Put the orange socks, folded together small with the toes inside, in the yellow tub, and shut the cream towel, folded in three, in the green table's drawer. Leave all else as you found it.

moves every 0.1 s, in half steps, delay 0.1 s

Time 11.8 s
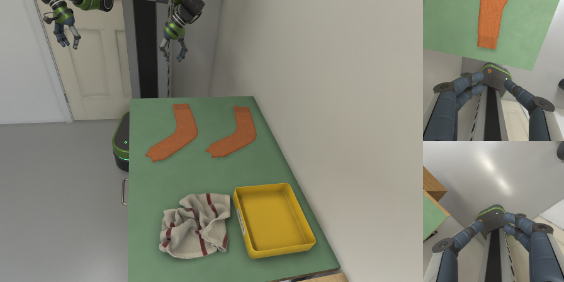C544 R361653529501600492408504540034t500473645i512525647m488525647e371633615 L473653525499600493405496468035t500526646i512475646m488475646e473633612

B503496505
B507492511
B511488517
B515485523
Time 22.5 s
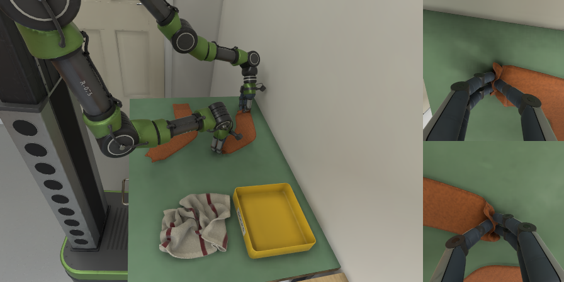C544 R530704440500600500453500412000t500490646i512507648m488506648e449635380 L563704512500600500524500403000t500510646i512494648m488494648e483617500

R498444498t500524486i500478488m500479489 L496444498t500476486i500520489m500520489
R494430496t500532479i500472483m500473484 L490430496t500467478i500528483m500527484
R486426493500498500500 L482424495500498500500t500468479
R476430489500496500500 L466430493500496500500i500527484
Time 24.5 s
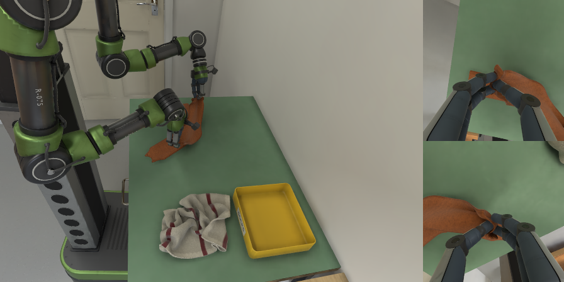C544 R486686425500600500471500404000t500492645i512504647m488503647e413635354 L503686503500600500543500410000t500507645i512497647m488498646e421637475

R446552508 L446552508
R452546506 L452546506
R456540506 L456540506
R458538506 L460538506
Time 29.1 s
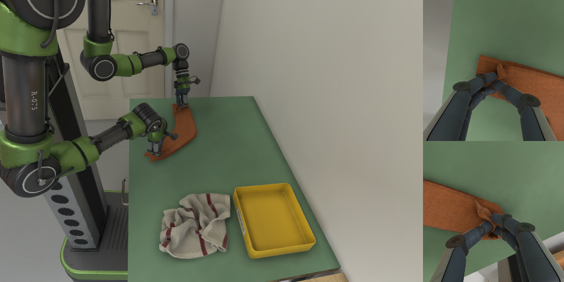C544 R469702427500600500471500404000t500492645i512504647m488503647e412632343 L487702505500600500543500410000t500507645i512497647m488498646e413636467

R496498492t500481501i500522500m500522500 L496498510t500512500i500485499m500484500
R496498490t500473501i500530500m500525500 L494498510t500520501i500484499m500477500
R496498490t500469502i500530501m500532501 L491498514t500523502i500477500m500476501
R495498488t500483500i500517499m500519500 L489496518t500514502i500485501m500485501
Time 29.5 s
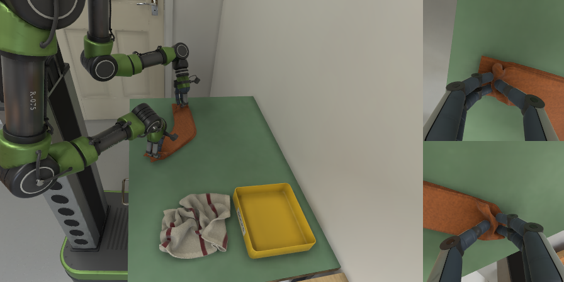C544 R469701426500600500471500404021t500479645i512519647m488517646e411632343 L486701506500600500543500410010t500515644i512488646m488488646e413636467

R493496482t500494500i500507500m500510500 L487494525t500504500i500492500m500495500
R491494474i500501500m500502500 L484488535t500499500
R489496476504502498500t500501500 L482478547502496498500m500501500
R489500482508502498500 L479464559506494494500
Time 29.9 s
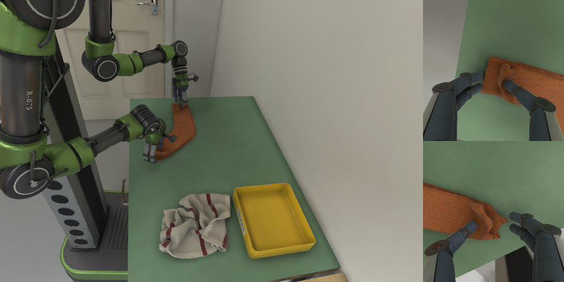C544 R468701424500600500471500404055t500463645i512535647m488535647e409631341 L484701510500600500543500410037t500528645i512474646m488474646e415636467

R490514496510502496500 L477446577510488490500
R496524508510502496500 L474432593514486489500
R498524510506500498500 L474422605519482487500
L473422607519482487500
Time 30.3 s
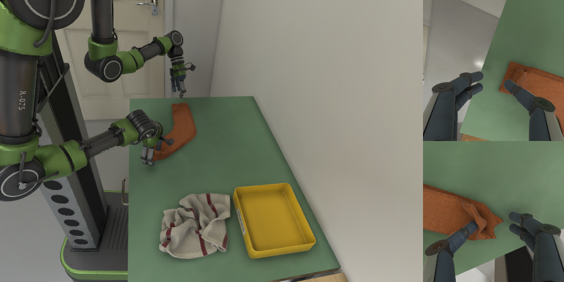C544 R467702422502600505470505405054t500463645i512535647m488535647e406629339 L481693522505600504548502412036t500527645i512474646m488475646e418636466

L478432593516484489500
L481446573512490493500
L488466546508494496500
hold
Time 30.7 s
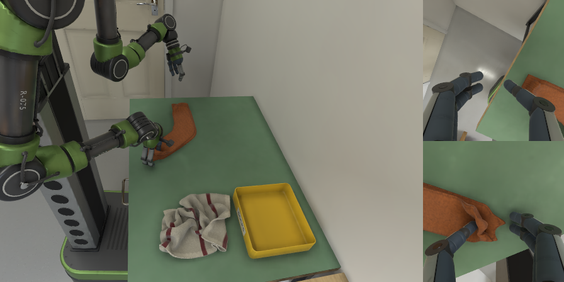C544 R467704423502600506470506405055t500463645i512536647m488535647e406629339 L478681538511598514556505417036t500527645i512474646m488475646e422637469

hold
hold
hold
Ri500498500
hold
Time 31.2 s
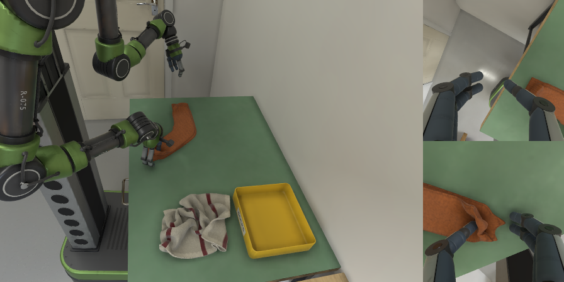C544 R467704423502600506470506405055t500463645i512536647m488535647e407629339 L477679541512598516557507418036t500527645i512474646m488475646e423637470

L502500500
hold
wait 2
R500504502t500504500i500495500m500496500
R500504504t500505500m500495500
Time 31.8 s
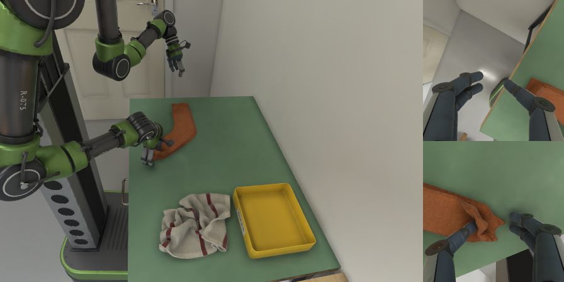C544 R467704423502600506470506405054t500464645i512535646m488535647e407629339 L477679541511598516557507418036t500527645i512474646m488475646e423637470

R502504506t500505500i500495500
R502504508t500505500i500495500m500495500
R502504508t500505500i500495500m500495500
R502504508t500505500m500495500
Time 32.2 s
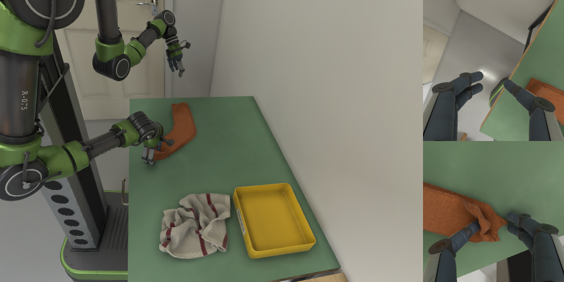C544 R467704424502600506470506405046t500468645i512531646m488532646e407630339 L477679541512598516557507418036t500527645i512474646m488475646e423637470

R502502508t500505500i500495500m500495500
R502502508t500505500i500495500m500495500
R502502508t500505500m500495500
R502502508t500505500i500496500m500496500
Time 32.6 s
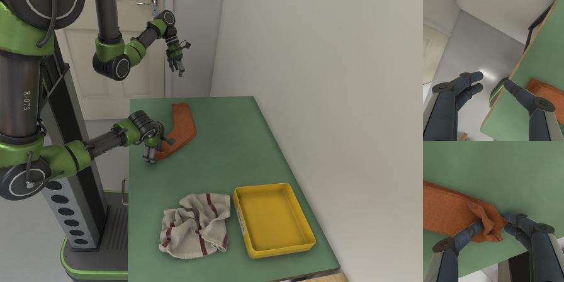C544 R468704426502600506470507405033t500475645i512525646m488526646e408630340 L477679541511598516557507418036t500527645i512474646m488475646e423637470

R502502506t500505500i500496500m500496500
R502502506t500505500i500496500m500496500
R502502506t500504500i500496500m500496500
R502502506t500504500i500496500m500496500
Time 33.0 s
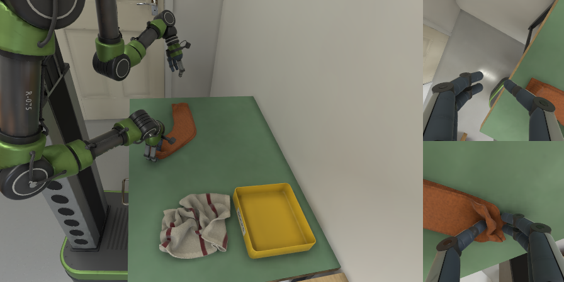C544 R468704427502600507470507405025t500480645i512522646m488522646e409631341 L477679541511598516557507418036t500527645i512474646m488475646e423637470

R502502506t500504500i500496500m500496500
R502502506t500504500i500496500m500496500
R502504508t500504500i500496500m500496500
R502504508t500504500i500496500m500496500
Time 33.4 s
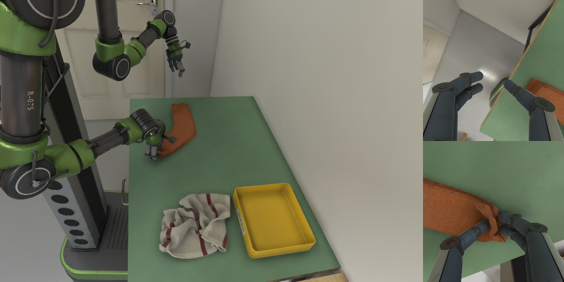C544 R468704428502600507470507405015t500485645i512517646m488517646e410631341 L477679541511598516557507418036t500527645i512474646m488475646e423637470

R502504506t500503500i500496500m500496500
R500502504t500503501i500496500m500496500
R500502502t500503501i500496500m500495500
R500502502i500495500m500495500
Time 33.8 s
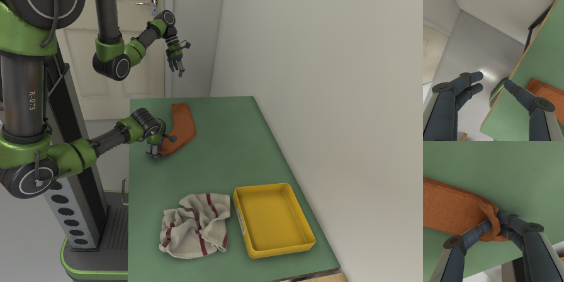C544 R469704429502600507470507405006t500490645i512513646m488513647e411631342 L477679541511598516557507418036t500527645i512474646m488475646e423637470

R502494506498498500500t500504501i500495500m500495500
R504482510496496502500t500504500i500495500m500494500
R509462522494490504500t500505500i500494499m500494499
R516442537492484506500t500507499i500493499m500493499
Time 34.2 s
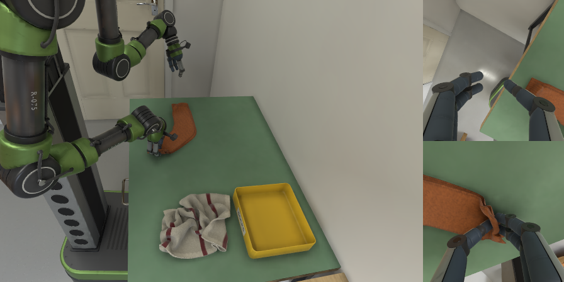C544 R469703431501600505472506404001t500492646i512510648m488510648e412632343 L477679541511598516557507418036t500527645i512474646m488475646e423637470

R522426551488478505500t500502499i500493499m500492499
R525422561484474507500i500492499
R529424571482470507500i500491498m500492498
R533432577480468507500t500511495i500492496m500493496
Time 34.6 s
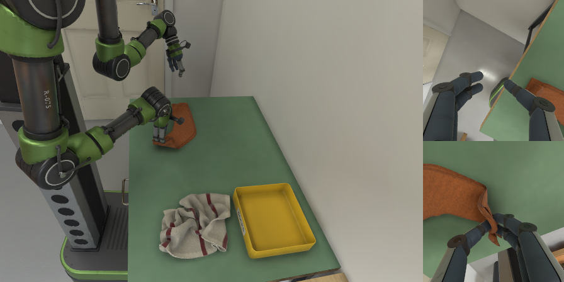C544 R472693437498600500482500402000t500491647i512508648m488507648e419635351 L477679541511598516557507418036t500527645i512474646m488475646e423637470

R536444586476464507500t500524488i500484491m500484491
R538456592474462507500t500534480i500476486m500476486
R540472598474460505500t500535477i500474484m500474484
R540484600474460503500t500532478
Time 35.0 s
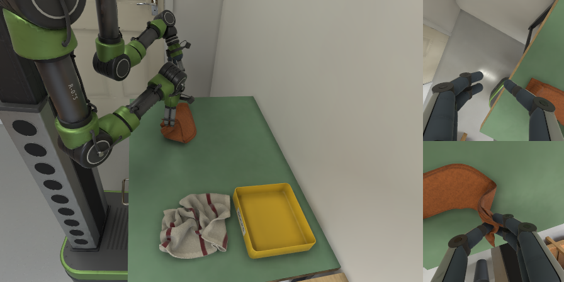C544 R479683453496599484504484401000t500494646i512507648m488505647e433638371 L477679541511598516557507418036t500527645i512474646m488475646e423637470

R538502600474460501500
R536518598474460499500m500475485
R534536592476462499500
R533550583478464497500
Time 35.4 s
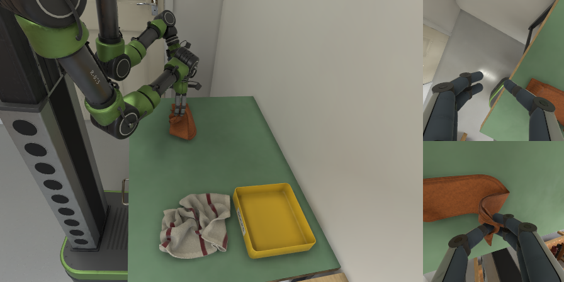C544 R485683467500595470524471407000t500495645i512507648m488504647e446633394 L477679542511598516557507418036t500527645i512474646m488475646e423637470

R529560573480470497500
R523568563484474495500
R516560547488480495500
R511550532492484496500
